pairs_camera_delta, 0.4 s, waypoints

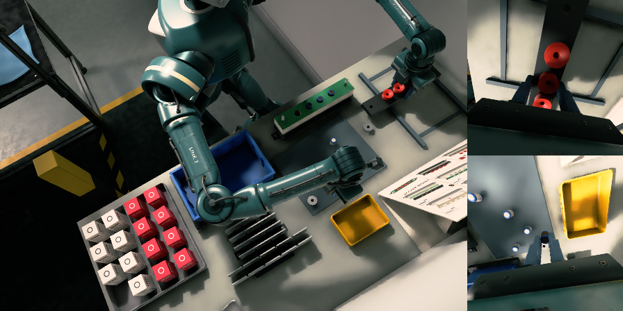R 273 92 946, 12 36 93, 50 79 -37, 16. L 514 -204 1068, 13 36 92, 49 79 -38, 48. Base. Camera 1028, -13 -36 -92

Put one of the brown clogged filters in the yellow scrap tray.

R: position x=+28 y=+78 z=-22 rotation rx=-0.4 ry=+0.3 rz=+0.5 grip=-16 | L: position x=+0 y=-1 z=-1 grip=-10 | base forward=+0 left=+0 turn_left=+0.0
